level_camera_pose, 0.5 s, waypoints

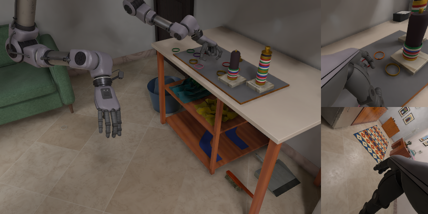R -202 598 713, -19 97 -15, 49 -3 -87, 96, tips 15 -12 123, 26 105 124, 5 106 125, -16 106 122, -40 102 103. L 243 635 1259, 7 92 -38, -96 -4 -27, 32, tips 15 -14 110, 24 -78 112, 5 -43 73, -11 -40 66, -27 -38 59. Base. Camera 1363, -2 59 80, 100 4 0
R449649428481597485549497413096t500500500i500500500m500500500r500500500l500500500 L561659565507592462404496473032t500500500i500500500m500500500r500500500l500500500 B500500500

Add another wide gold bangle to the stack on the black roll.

L543664586501600493404499473032t500500501
